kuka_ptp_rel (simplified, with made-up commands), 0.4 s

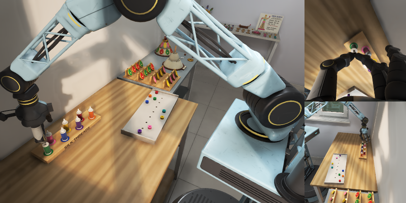R joints -38 51 -8 80 5 47 59, 742 415 119, 6 -3 -100, 86 -50 6, 0, tips 0 -15 175, 30 95 176, 0 9 178, -30 96 176. Torso joints 545. Camera 94 637 713, 44 -69 -58, -81 -58 6

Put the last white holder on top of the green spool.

PTP_REL {A1 -1.86, A2 0.23, A3 -1.58, A4 0.57, A5 -1.27, A6 -1.17, A7 1.74}
GRIP(0.0)
